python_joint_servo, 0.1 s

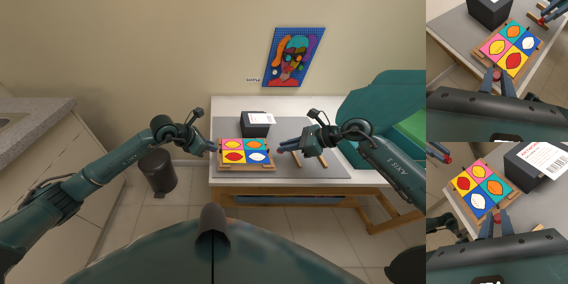R joints 21 56 -19 103 -93 66 -41, 487 -261 87, 36 61 -71, 86 -50 1, 16. L joints 43 29 -52 108 -125 64 -2, 487 1 91, 35 -62 -71, -87 -49 0, 17. Torso joints 372. Base. Head 0 46. Camera 110 0 501, 70 0 -72, 0 -100 0
right.servo_j([0.362, 0.970, -0.331, 1.798, -1.615, 1.154, -0.721])
right.gripper.move(0.016)
left.servo_j([0.754, 0.508, -0.912, 1.877, -2.184, 1.114, -0.040])
left.gripper.move(0.017)
torso.move(0.372)
base.move(0.000, 0.000, 0.000)
head.move(-0.001, 0.799)

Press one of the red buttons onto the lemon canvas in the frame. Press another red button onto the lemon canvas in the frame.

right.servo_j([0.393, 0.946, -0.354, 1.792, -1.638, 1.161, -0.701])
right.gripper.move(0.000)
left.servo_j([0.763, 0.479, -0.921, 1.840, -2.191, 1.107, -0.047])
left.gripper.move(0.000)
